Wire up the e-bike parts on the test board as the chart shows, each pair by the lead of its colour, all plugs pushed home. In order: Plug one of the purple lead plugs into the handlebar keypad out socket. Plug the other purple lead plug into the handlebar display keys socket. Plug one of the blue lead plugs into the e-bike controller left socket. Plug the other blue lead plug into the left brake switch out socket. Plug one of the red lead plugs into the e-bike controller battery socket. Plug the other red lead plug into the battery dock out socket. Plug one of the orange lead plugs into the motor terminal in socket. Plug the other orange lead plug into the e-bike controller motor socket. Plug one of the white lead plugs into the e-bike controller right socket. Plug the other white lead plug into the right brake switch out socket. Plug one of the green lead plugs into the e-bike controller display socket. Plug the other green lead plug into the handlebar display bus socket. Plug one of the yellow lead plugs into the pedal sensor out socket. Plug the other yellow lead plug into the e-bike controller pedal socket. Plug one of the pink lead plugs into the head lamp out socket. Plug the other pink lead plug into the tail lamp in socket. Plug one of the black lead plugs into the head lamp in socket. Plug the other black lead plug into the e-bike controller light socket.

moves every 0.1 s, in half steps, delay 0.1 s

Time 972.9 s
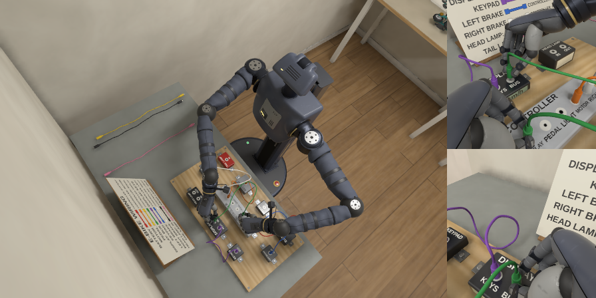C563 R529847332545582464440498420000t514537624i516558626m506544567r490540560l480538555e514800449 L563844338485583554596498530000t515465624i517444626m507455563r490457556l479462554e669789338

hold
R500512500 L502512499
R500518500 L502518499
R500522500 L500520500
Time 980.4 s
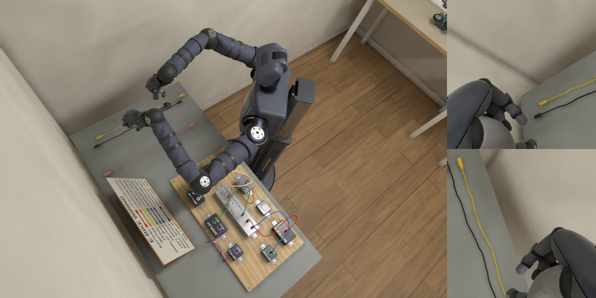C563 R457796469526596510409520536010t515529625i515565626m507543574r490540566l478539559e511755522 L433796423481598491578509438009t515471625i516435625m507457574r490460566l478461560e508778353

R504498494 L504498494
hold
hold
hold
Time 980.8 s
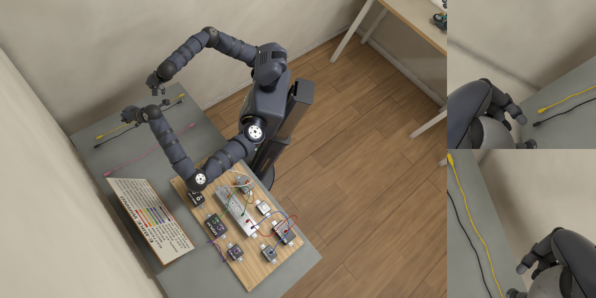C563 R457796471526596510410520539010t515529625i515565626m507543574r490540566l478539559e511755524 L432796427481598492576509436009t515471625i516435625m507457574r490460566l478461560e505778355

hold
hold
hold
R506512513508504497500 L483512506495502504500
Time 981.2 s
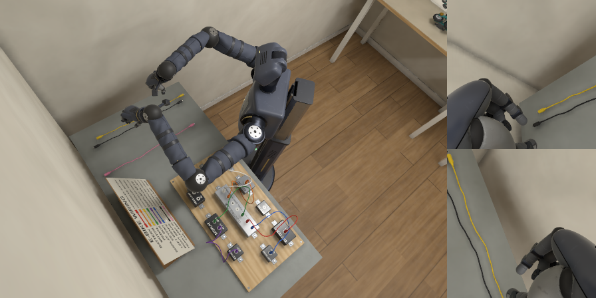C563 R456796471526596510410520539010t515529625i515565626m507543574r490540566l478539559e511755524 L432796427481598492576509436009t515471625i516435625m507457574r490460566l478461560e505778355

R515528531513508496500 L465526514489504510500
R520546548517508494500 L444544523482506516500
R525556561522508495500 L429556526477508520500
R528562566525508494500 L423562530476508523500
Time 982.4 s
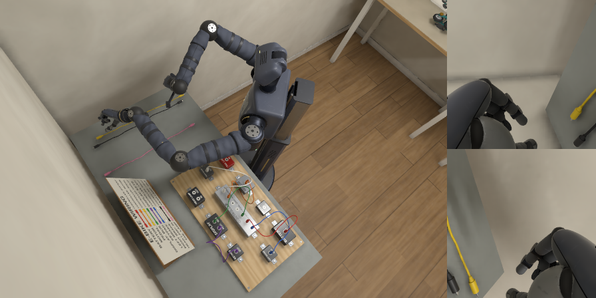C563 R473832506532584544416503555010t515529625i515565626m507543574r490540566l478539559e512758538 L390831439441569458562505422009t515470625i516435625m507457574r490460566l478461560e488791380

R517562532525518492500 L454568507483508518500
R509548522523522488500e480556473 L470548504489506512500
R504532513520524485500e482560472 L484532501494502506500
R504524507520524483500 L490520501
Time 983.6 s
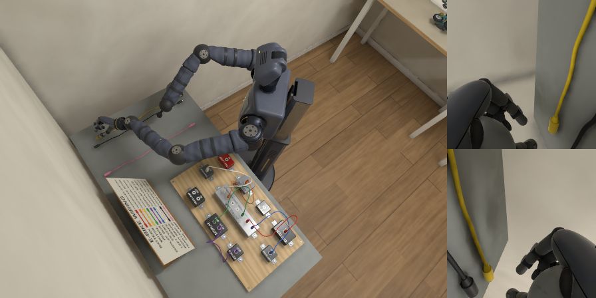C563 R478850514566556550441496581010t515529625i515565626m507543574r490540566l478539559e505778520 L378850440432556453558502419009t515470625i516435625m507457574r490460566l478461560e485803393

hold
R500502500 L501502502
R499514503 L499514503
R497528505 L499526503499500503500
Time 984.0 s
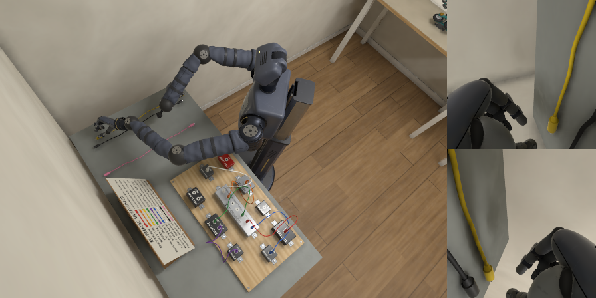C563 R478851514566556550441496581010t515529625i515565626m507543574r490540566l478539559e505779520 L379851440432556453558502419009t515470625i516435625m507457574r490460566l478461560e485804393

R497538503e499534504 L498534501
R498540501e498542507 L500538500e501512510
R501532502e499532504 L500532500e501510510
R501522502e498518501 L500520500
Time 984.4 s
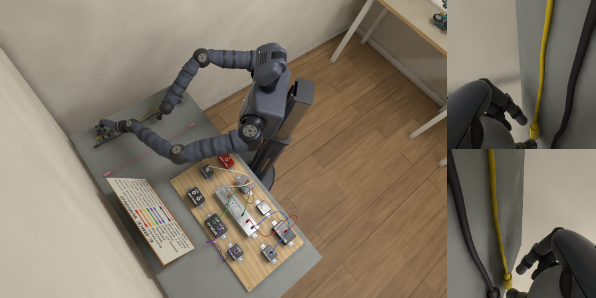C563 R478858515566556550441497581010t515529625i515565626m507543574r490540566l478539559e505786520 L378858440431555453558502419009t515470625i516435625m507457574r490460566l478461560e485807395

Re503508501
hold
L500500500t500501500
R500502500
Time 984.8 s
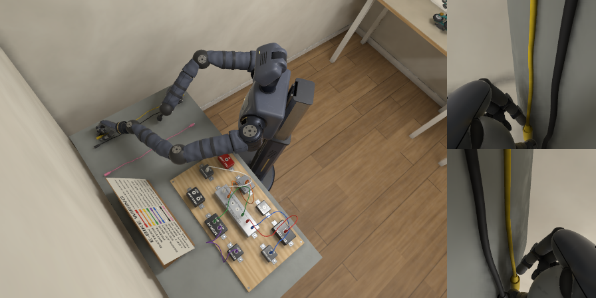C563 R478860515566556550441496581010t515529624i515565626m507543574r490540566l478539559e505788520 L378860440431555453558502419009t515470625i516435625m507457574r490460566l478461560e485809396

hold
Rt501503500i501496500 Lt500497500i499502500
R502502499t501505500i501493500 L500502500t500494500i500504500
R503504501 Li500505500
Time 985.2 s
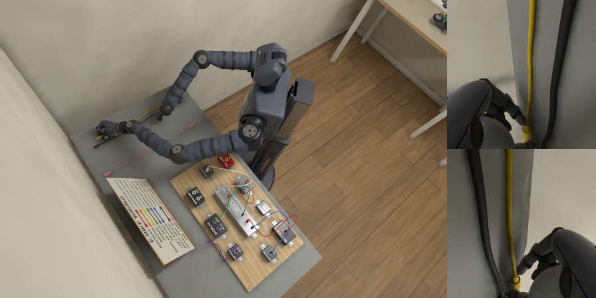C563 R478860515566556550441496581008t514530625i515563626m507543574r490540566l478539559e505788520 L378860440431555453558502419009t515470625i515436625m507457574r490460566l478461560e485809396

R501504502t501506500i500493500 L500502500t501494500i501505500
Rt501505500i501492500 Lt501494500i501505500
Rt501501500i501492499 Lt501496500i501505500
Rt502509497i502489496m500500499 Lt501491497i501509497r500500499l501500499
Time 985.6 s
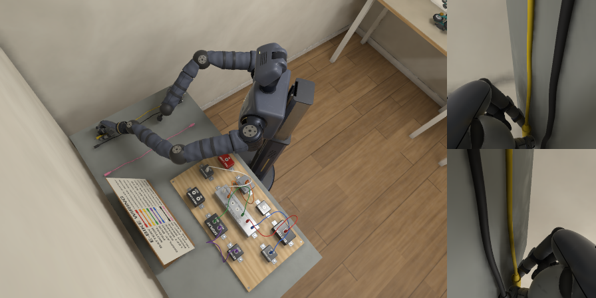C563 R478860515566556551441496581002t514534625i515559627m507543574r490540566l478539559e505788520 L378860440431555453558502419002t514465625i516440626m507457574r490460566l478461560e485809396

Rt503520492i504479490m500500497r500500497l501501498 Lt502481492i503519492m500500497r500500497l501500497
Rt505530487i506471485 Lt503475489i504524489
Rt504528488i506470485m500500497l501501497 Lt503479491i504521491m500500497r500500497
R501506497m500500497r500500497l501500498 L500504500t503478490i504523489m500500497r500500497l501500497
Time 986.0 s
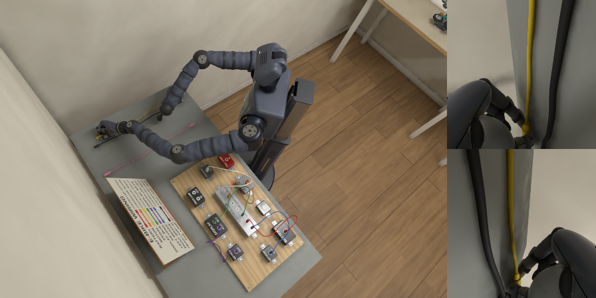C563 R478860515566556551441496581000t514536624i516558626m507543571r490540564l479540557e505788520 L378860440431555453558503419000t514463624i517441626m507457571r490460563l479461557e485809396

Rm500500497l500500498 Lt504476489i503526487m500500497
Rm500500497r500500497l500500498 Lt505475489i503527487m500500497r500500497
Lt506475489m500500497r500500497l500500498
Rm500500497r500501497l500501498 Lt507474489i505526488m500500497l500500498
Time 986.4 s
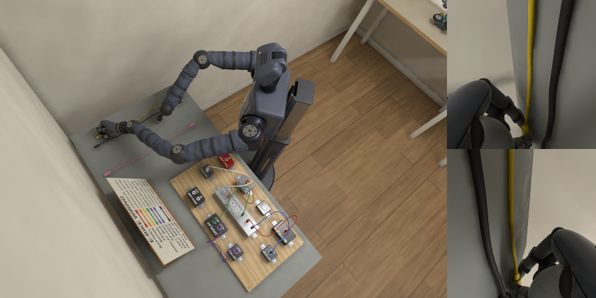C563 R478860515566556551441496581000t514537624i516558626m507544568r490540561l479540555e505789520 L378860440431555453558503419000t512463624i516442625m507457568r490460560l479461555e485809397

Rm500500497l502498500
Ri504475489 Lm500500497r500499498l500499498
Rr500500499
hold
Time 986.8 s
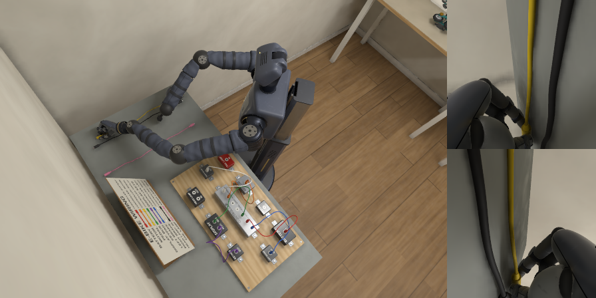C563 R478860515566556551441495581000t514537624i517558626m507544565r490541559l480538554e505789520 L378860440431555453558503419000t513463624i516442625m507456564r490460558l479460552e485809397

Ri503474489 Lt506476490i505525489m500499499r499499499l500499499
Rt506525489i503474488 Lt505484494i503517493m500499499
R497510499496498499500 Lr500499499l500499499
Lt506480493i504520492m500499499r500498499
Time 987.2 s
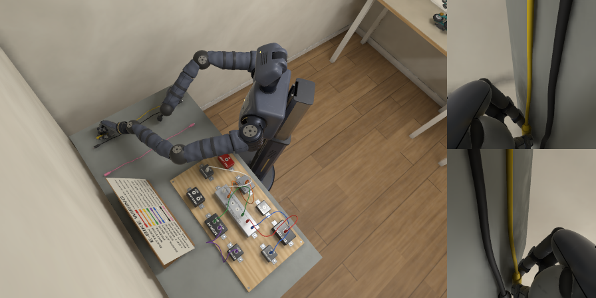C563 R478860515566556551441496581000t512538623i516559626m507544565r490541558l480538554e505789520 L379860440431555453558503419000t514463624i516442625m507456563r490459556l478459551e485809396

Lt505477491i504522490
R500506500 Lt505475489i504525488
Lt505474488i503527487
Li503526487
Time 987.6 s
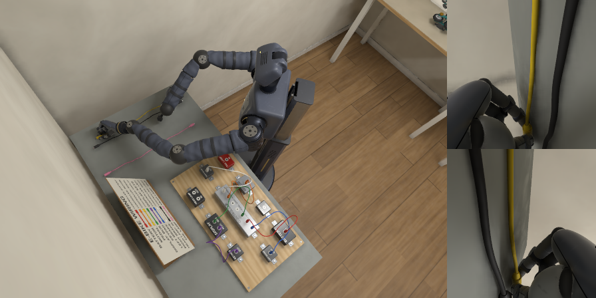C563 R478860515565556551441496580000t513538624i516559626m507544565r490541558l480538554e505788520 L378860440431555453558503419000t514463624i518442625m507455562r490457556l478458551e485809396

hold
Ll501502502
hold
Ll501502502
Ll502502502
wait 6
R497484499494496502500 L503480501501500497500
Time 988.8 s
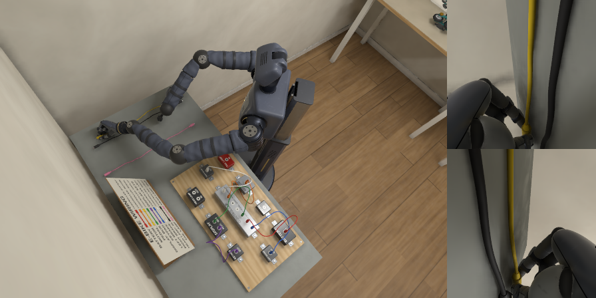C563 R478860515565556551441496580000t513538624i516559626m507544565r490541558l480538554e505788520 L379860440431555453558502419000t514463624i516442625m507455562r490457556l480462553e485809396

R496462495489490506500e499464530 L507456502503500497500
R495446491484484509500e502458550 L511440503505498496500
R496444489479478513500e506460563 L517438501506498494500
R496446487476476516500e508460563 L516444499508498491500
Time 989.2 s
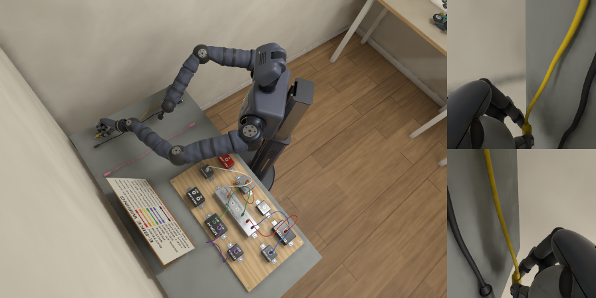C563 R477854514560562551435499576000t513538624i516559626m507544565r490541558l480538554e505782526 L380853440433558453558503419000t515463624i516442625m507455562r490457556l480462553e485804393

R496452487473476515500e512452555 L515452495509498489500
R493454485473476513500e516446547 L516450492511496488500
R494450481474476511500e518450542 L523446488513496487500
R487434468475482506500 L536430482518496484500
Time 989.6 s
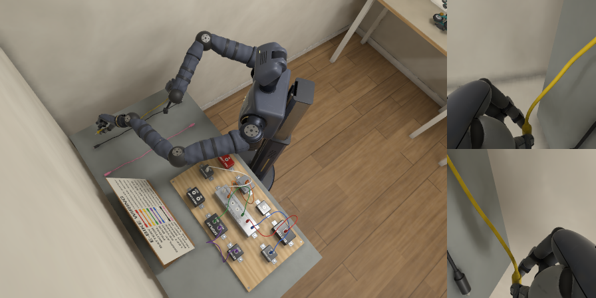C563 R475844511542577547422504563000t513538624i516559626m507544565r490541558l480538554e508772538 L384842439438565456560504420000t515463624i516442625m507455562r490457556l480462553e485797388

R482420458475488502500 L550416473522494478500
R478418446478494497500 L559414463525494475500
R476422441481498494500e506458466 L564418458527494472500
R473428433480498496500e509450457 L567424454527494472500
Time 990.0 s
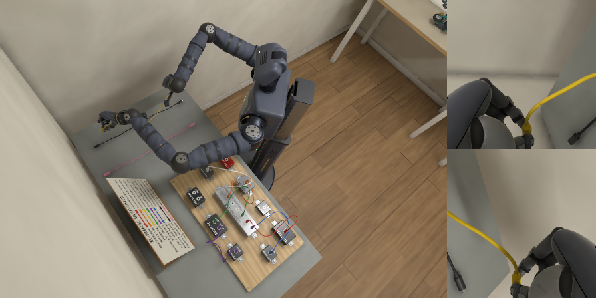C563 R471829502536586537416513553000t513538624i516559626m507544565r490541558l480538554e510764541 L394826434450579465564507423000t515463624i516442625m507455562r490457556l480462553e489789376

R474430429477494499500e506464460 L571428449525492473500
R476434428472490503500e504478475 L575436446525492473500
R475440426469486508500e501494483 L577440445525494475500
R477444425468484511500 L576446443525494475500
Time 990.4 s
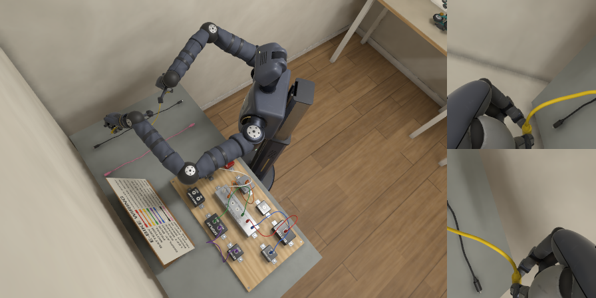C563 R465814486536590523414522546000t513538624i516559626m507544565r490541558l480538554e511756533 L410812424468592480569508428000t515463624i516442625m507455562r490457556l480462553e498782363

R477450425468482511500 L573452442523494473500
R478456427468480511500 L570460445523494473500
R479462431468480511500 L566464446521494476500e549490458
R480468435468480513500e499498498 L563468449520494478500e549494463
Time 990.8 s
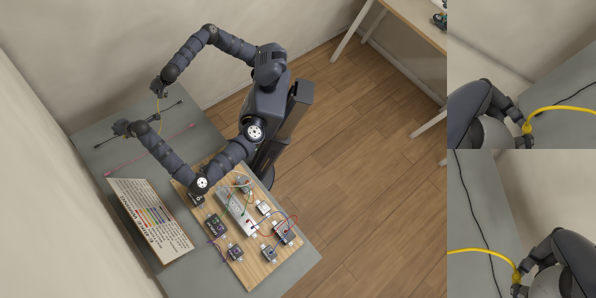C563 R460804472528596507408524531000t513538624i516559626m507544565r490541558l480538554e511756530 L424803414483598493572508431000t515463624i516442625m507455562r490457556l480462553e509781351

R484470438468480513500e501498502 L560472453519494481500
R485474442468478513500e497508505 L555478456517496482500
R484478446470478512500e496514508 L551478456515496482500
R483482449471478514500 L549480458515496482500
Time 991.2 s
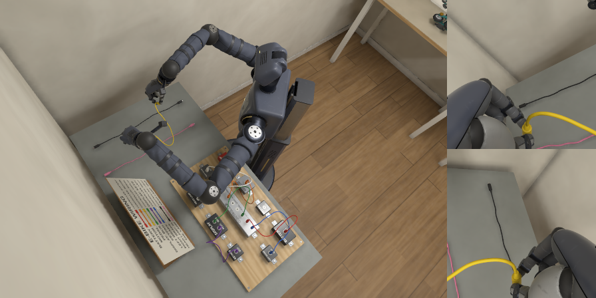C563 R456796455519597487402520508000t513538624i516559626m507544565r490541558l480538554e511756529 L440796403499600509576507436000t515463624i516442625m507455562r490457556l480462553e519781344

R485480448471478514500 L549482458515496482500
R484480440472482509500e496508489 L558482453517496482500
R481480430474486504500e497500467 L564480447518494479500
R480480427481494500500 L566482444518494479500
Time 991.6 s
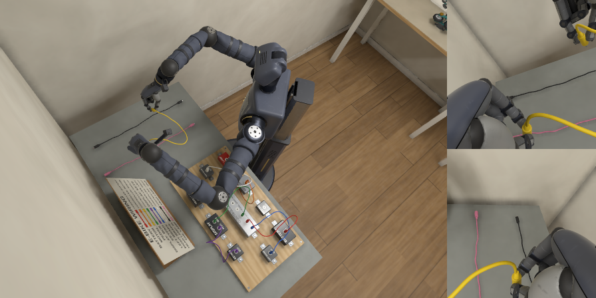C563 R452792443514594469401512490000t513538624i516559626m507544565r490541558l480538554e510760529 L451791394511597521579504438000t515463624i516442625m507455562r490457556l480462553e528782339

R481484430486502496500 L559484449519496481500
R487490448491504497500 L544490462514498485500
R491492467492500501500 L530494475509498491500
R494496487 L516496491504498494500
